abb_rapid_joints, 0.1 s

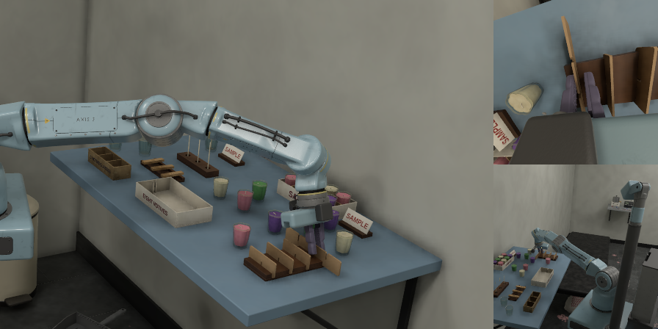R joints 13 75 -34 32 -4 73 28, 755 -332 38, 11 -37 -92, -96 -28 0, 12. Torso joints 515. Base. Camera 20 -1760 806, 34 87 -35, 94 -32 11
MoveAbsJ [13.3,75.2,-34.1,31.6,-4.1,73.4,28.4], vmax, fine, tool0;
g_MoveTo 12.2;
Set_torso [515.3];
Set_base [0.0,0.0,0.0];

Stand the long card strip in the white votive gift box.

MoveAbsJ [13.2,75.2,-34.1,31.7,-4.1,73.3,28.5], vmax, fine, tool0;
g_MoveTo 0.2;
Set_base [-0.2,0.0,0.0];
